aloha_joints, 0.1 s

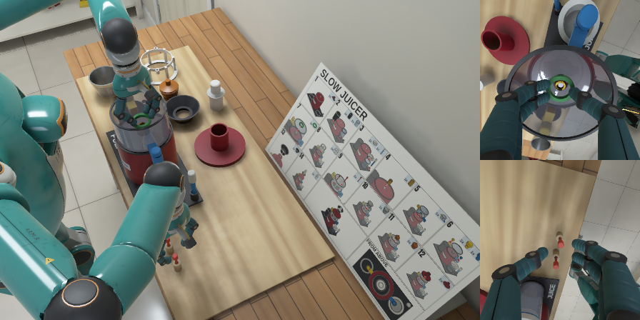R joints 67 93 -72 132 -92 74 42, 305 -324 106, -4 -1 -100, -97 -25 5, 36, tips 0 -27 145, 12 26 147, -12 26 147. L joints 100 36 -72 109 -83 90 -71, 355 -7 208, 1 0 -100, -97 -26 -1, 28, tips 0 22 144, 12 -23 146, -12 -23 146. Torso joints 484. Base. Camera 217 -823 1007, 28 56 -78, 89 -45 0
[1.746, 0.631, -1.260, 1.908, -1.454, 1.569, -1.238, 0.22, 0.000, 0.022, 0.144, 0.012, -0.023, 0.146, -0.012, -0.023, 0.146, 1.173, 1.619, -1.251, 2.312, -1.605, 1.299, 0.730, 0.29, 0.000, -0.027, 0.145, 0.012, 0.026, 0.147, -0.012, 0.026, 0.147, 0.484, 0.000, 0.000, 0.000]

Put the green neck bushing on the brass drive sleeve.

[1.737, 0.623, -1.275, 1.912, -1.471, 1.565, -1.230, 0.10, 0.000, 0.008, 0.139, 0.012, -0.012, 0.142, -0.012, -0.012, 0.142, 1.173, 1.619, -1.251, 2.313, -1.605, 1.299, 0.731, 0.29, 0.000, -0.027, 0.146, 0.012, 0.026, 0.147, -0.012, 0.027, 0.147, 0.483, 0.000, 0.000, 0.000]
